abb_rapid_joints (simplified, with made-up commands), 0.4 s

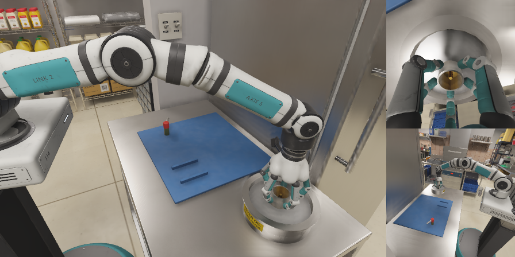R joints 12 70 47 0 62 48, 769 -144 907, 0 1 -100, 51 -86 -1, 58, tips 0 -37 146, 35 -12 146, 22 30 146, -22 30 147, -36 -11 147. Torso joints 762. Base. Camera 422 -547 1435, 17 82 -54, 98 -21 0
MoveAbsJ [11.6,70.2,47.3,0.4,62.5,47.7], v10, fine, tool0;
g_MoveTo 57.6;
Set_thumb [0.0,-37.0,145.9];
Set_index [35.0,-11.6,146.2];
Set_middle [21.6,29.5,146.2];
Set_ring [-21.8,29.7,146.6];
Set_little [-36.0,-11.3,146.8];
Set_torso [762.4];
Set_base [0.0,0.0,0.0];

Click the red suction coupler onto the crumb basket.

MoveAbsJ [11.5,68.0,48.5,0.4,63.5,47.8], v30, fine, tool0;
g_MoveTo 58.3;
Set_thumb [0.0,-36.9,146.0];
Set_index [34.4,-11.2,146.4];
Set_middle [21.8,30.6,146.2];
Set_ring [-21.9,30.2,146.6];
Set_little [-35.9,-11.9,146.9];
Set_base [-0.1,0.1,0.0];
